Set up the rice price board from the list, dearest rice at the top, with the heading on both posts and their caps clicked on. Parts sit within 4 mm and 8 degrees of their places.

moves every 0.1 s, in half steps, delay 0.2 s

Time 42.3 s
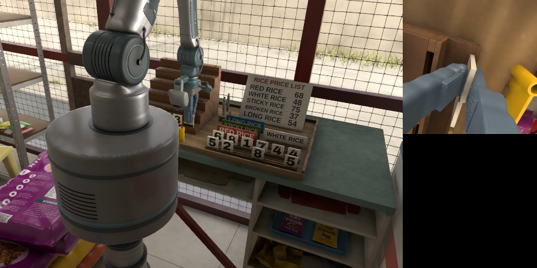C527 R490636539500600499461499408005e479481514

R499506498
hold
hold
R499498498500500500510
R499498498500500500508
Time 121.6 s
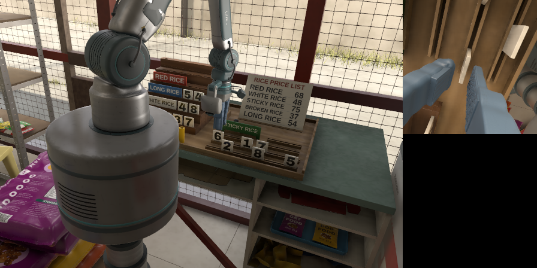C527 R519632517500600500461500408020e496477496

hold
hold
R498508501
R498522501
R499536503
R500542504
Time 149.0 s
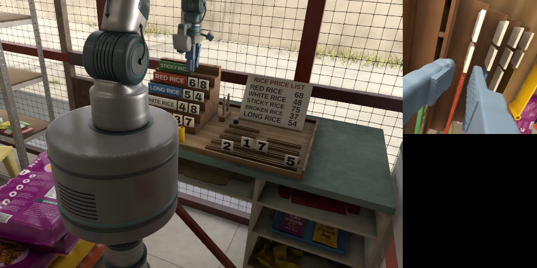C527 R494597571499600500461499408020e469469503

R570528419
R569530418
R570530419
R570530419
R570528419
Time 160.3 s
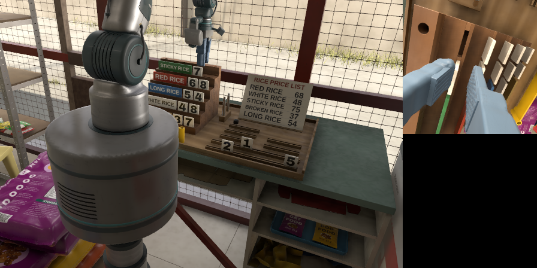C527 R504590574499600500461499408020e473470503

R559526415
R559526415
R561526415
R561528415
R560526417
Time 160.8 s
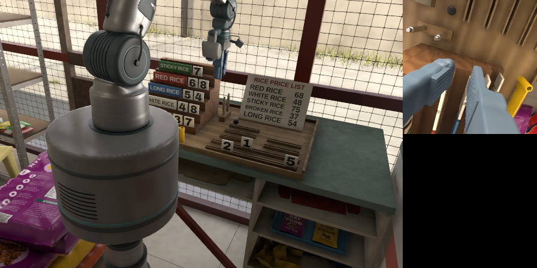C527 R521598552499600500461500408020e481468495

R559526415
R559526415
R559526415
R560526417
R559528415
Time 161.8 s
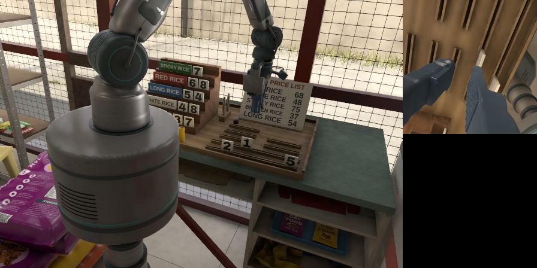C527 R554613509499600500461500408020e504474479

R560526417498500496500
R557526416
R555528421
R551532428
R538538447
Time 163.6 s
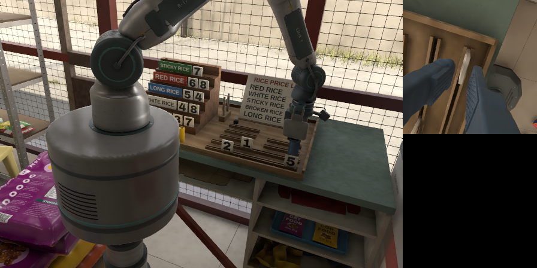C527 R577632477500600500461500408020e524489465

R497508499
R496520502502502499500
R497534503
R500542504
R499536503
R499524503500500500500
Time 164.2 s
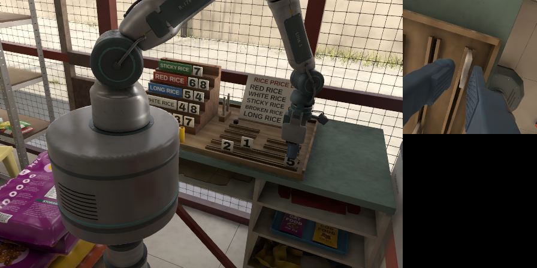C527 R577638477500600500460500408020e528493466

hold
R497500499
hold
R497498499500500500480
hold
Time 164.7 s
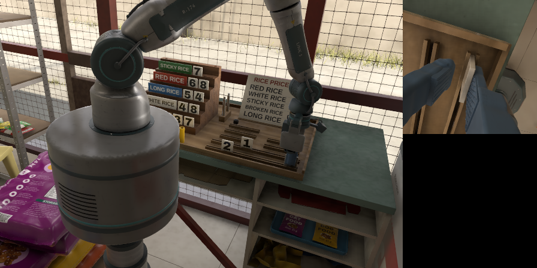C527 R577642478500600500460500408020e529496467

hold
R497496499
hold
hold
R497490499
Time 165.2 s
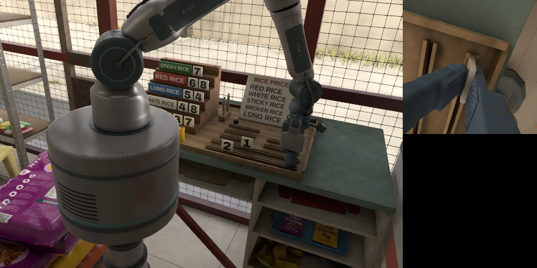C527 R577642478500600500460500408005e529496467

R497478499
R494462505
R487446515
R474438536
R458442558
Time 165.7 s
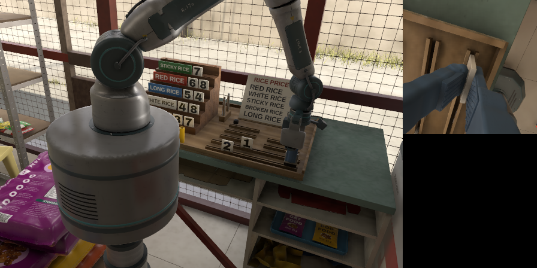C527 R577637479500600500460500408005e525491467

R447452576
R443458583
R443460583
R442462581
R442462581
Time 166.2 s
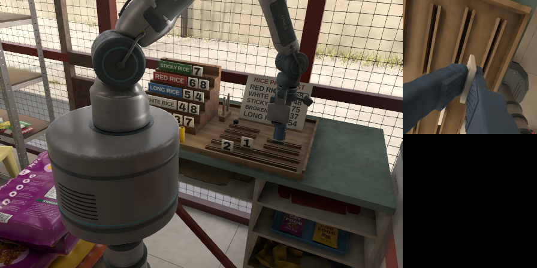C527 R565624496500600499460500408005e513480477

R441462583
R441460583
R441460583
R443460583501498502500
R443460583
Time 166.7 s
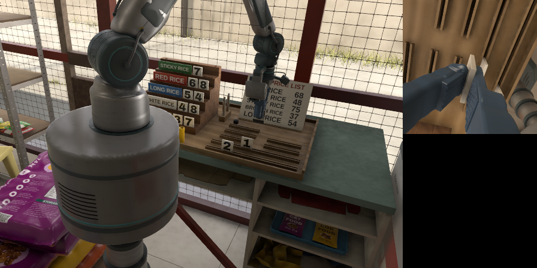C527 R550615518500600499460500408005e500474486

R442462582
R442460582
R442460582
R442462582
R443462584
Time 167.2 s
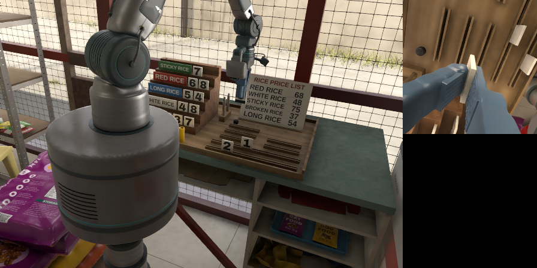C527 R536605540500600499460499408005e488471493

R442460582
R442460582
R442460582
R442464582501500502500
R445468579
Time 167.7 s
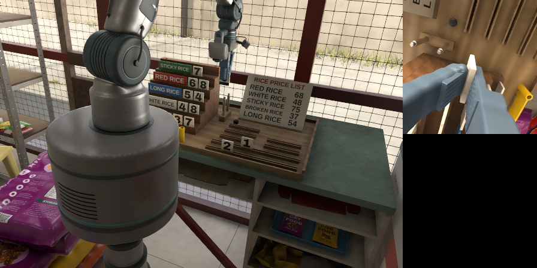C527 R521595562500600499460499408005e479471500

R453484567
R464508548
R478522529
R490524513
R498516501
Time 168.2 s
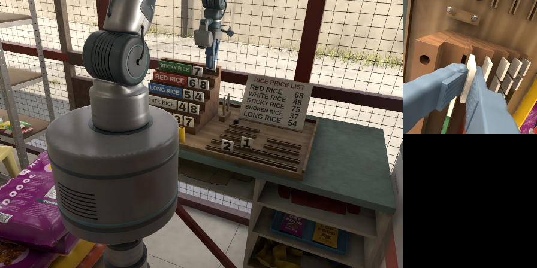C527 R509592579500600499460499408005e475474508

hold
hold
R499498498
hold
hold
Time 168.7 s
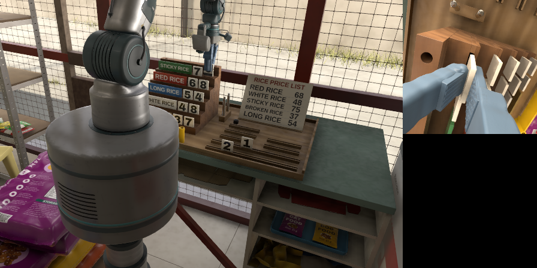C527 R508595580499600500460499408005e476475509

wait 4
R500498496
hold
hold
hold
R497498499
R497502499
R497506499
R499508498
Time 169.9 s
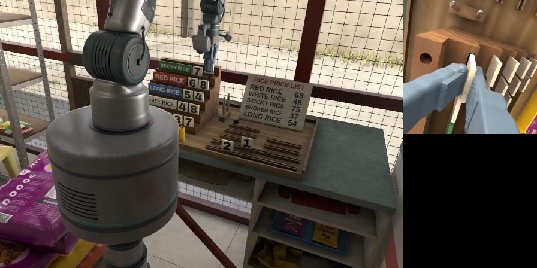C527 R509596580499600500460499408005e476475509

R499508498
R499508498
R499506498
R499506498
R499506498
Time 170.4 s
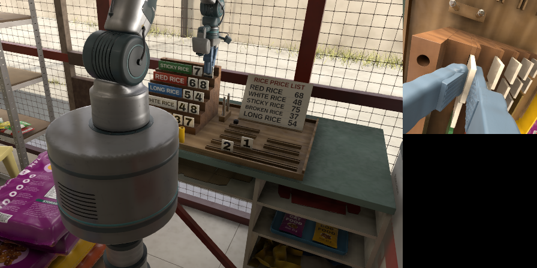C527 R508598580499600499460499408005e476477511

R499508498
hold
hold
R498498496
hold
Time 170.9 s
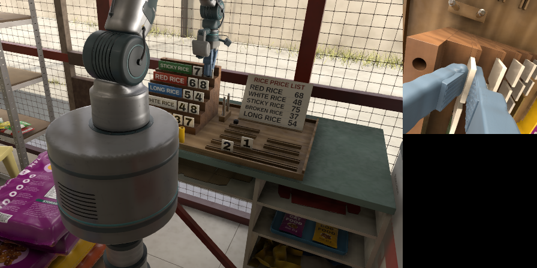C527 R509600580499600500460499408005e477477511

hold
R499498498500500500510
R499498498500500500508
hold
hold
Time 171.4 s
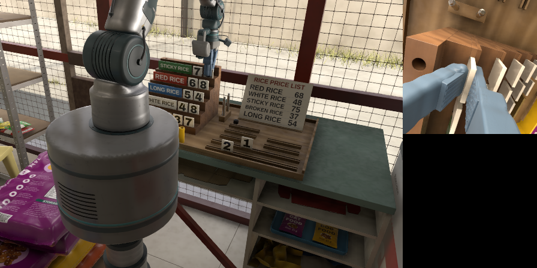C527 R509600580499600500460500408010e477477511

R498492496
R498480496
R498462496
R500444500
R518440512500500500506
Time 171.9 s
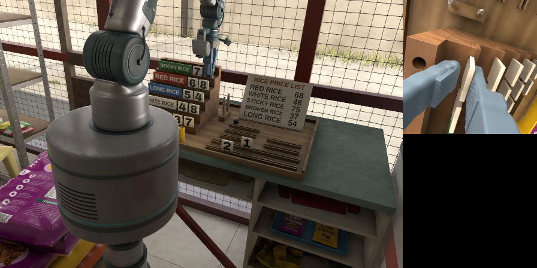C527 R508598579499600500460499408014e476476510

R547448532
R570468550
R580486559
R582496558
R582498558
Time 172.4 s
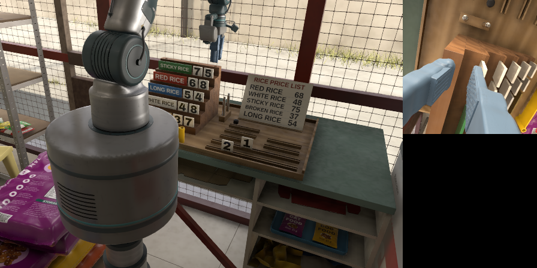C527 R519586587499600499460499408020e481481513

R579500555
R573506553503498497500
R563514544
R545524533
R525530518
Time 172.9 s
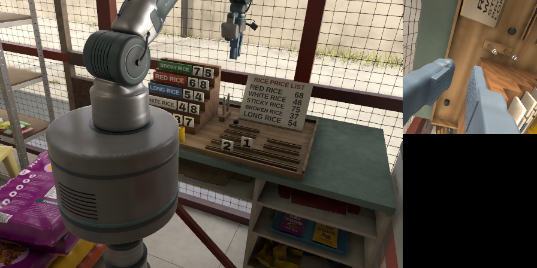C527 R540588602500600500461499408020e493501524

R509526507
R500514500
R497504499
hold
hold
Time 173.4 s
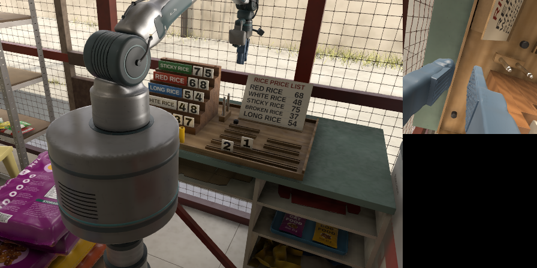C527 R545594606500600500461500408020e496507527

hold
R491498499500496500513
R483500501500492500500
R472502505500484500500
R463504510500476500500
R454506514500468500500
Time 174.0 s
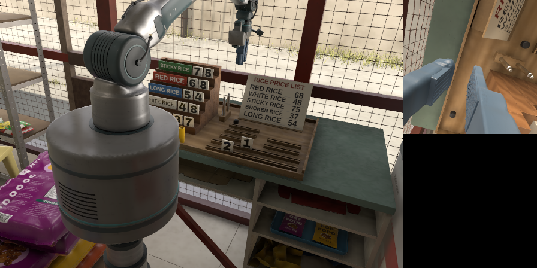C527 R543594607500600500465500406032e494507527

R448508514500466500500
R444508515500464500500
R444508516500464500500
R445508516500464500500
R445508516500464500500
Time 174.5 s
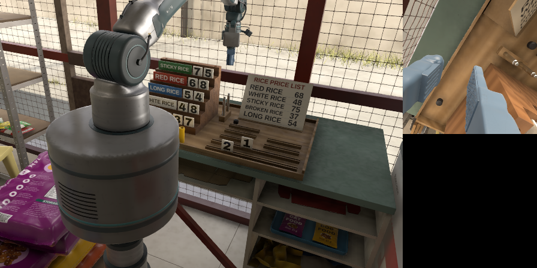C527 R531597611500600500494500400033e488505530

R445508516500462500500
R446508515500462500500
R445508515500464500500
R445506515502464500500
R445506516502464501500
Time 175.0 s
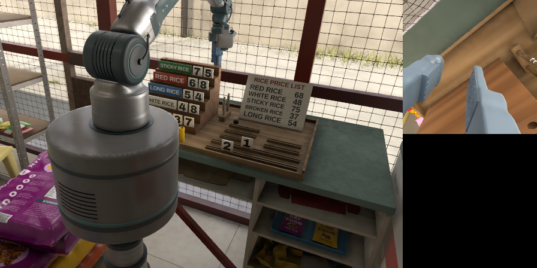C527 R517600615500600499527499404033e481504532

R447508514500464500500
R447510515500464500500
R447510517500464500500
R445510515500464500500
R446512515500464500500
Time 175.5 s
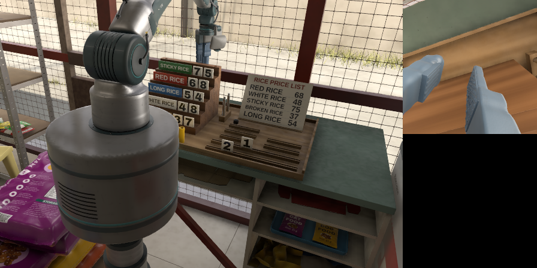C527 R503603620501600500557499418033e474504535

R446520514502464501500
R448534516501464501500
R451558514500466500500
R457578513500470500500
R470592506501480502500
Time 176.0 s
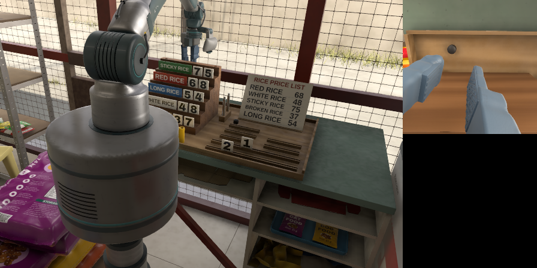C527 R489609625500600500581499441033e468509539

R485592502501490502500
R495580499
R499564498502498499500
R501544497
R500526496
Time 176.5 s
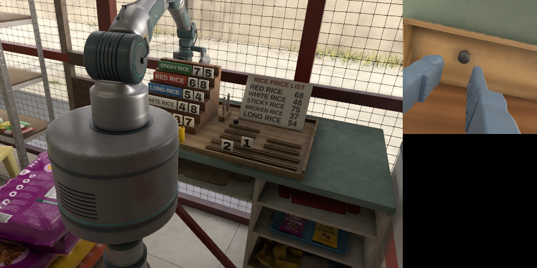C527 R483632627500600499588500452033e467522545

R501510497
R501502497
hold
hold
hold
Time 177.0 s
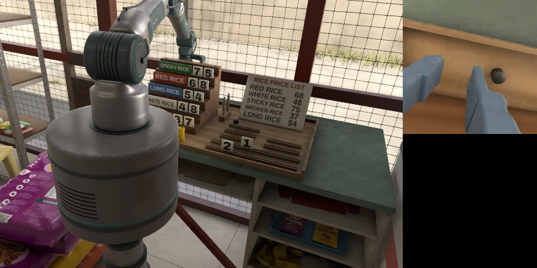C527 R483638627501600500588499453033e467524546

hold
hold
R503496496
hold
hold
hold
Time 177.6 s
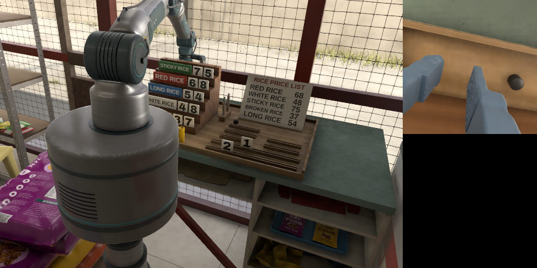C527 R483638627501600500588499453033e467524546

R509492491498500501500
R519488485497500499500
R537482475496500497500
R552478465494500497500
R566476458494500497500
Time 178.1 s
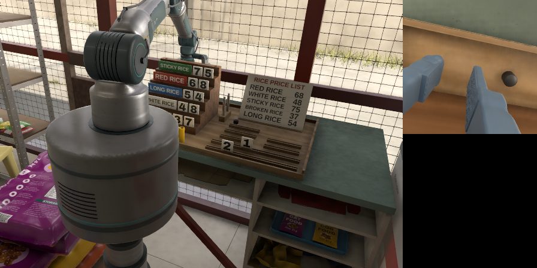C527 R487636624501600498588498453033e469523545

R566482455492500498500
R557498462494500497500
R542514473494500497500
R523520483
R507518492
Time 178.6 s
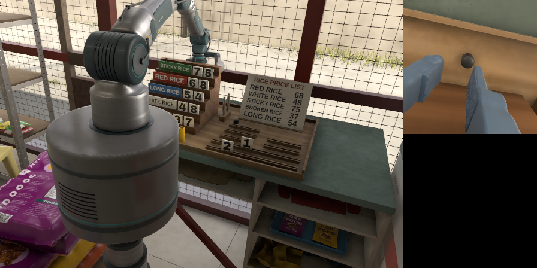C527 R502635615504600492588493453033e476520542

R501510497
R499502498
hold
hold
hold
R499508498
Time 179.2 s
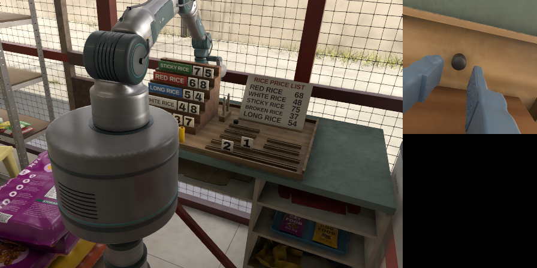C527 R503638614504600491588492453033e476522542

R499520498
R499534498
R497538499502500499500
R496534497
R496522497502500499482
R497510499
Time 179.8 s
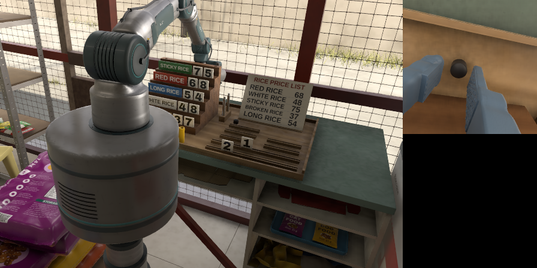C527 R503645615504600492588492453033e477528544

R497500499500500500500
R499498498
hold
hold
R501496497500500500493
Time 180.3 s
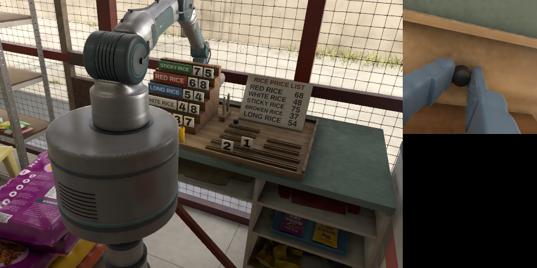C527 R502648615505600492588492453020e476529544

hold
hold
R499498498500500500504
hold
hold
R498484496
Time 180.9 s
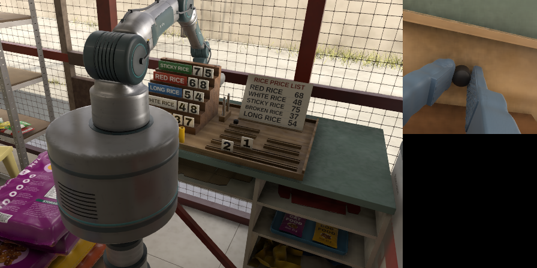C527 R502648615505600491588492453020e476529544

R500466496
R501440497
R501420497
R499400498
R498390496
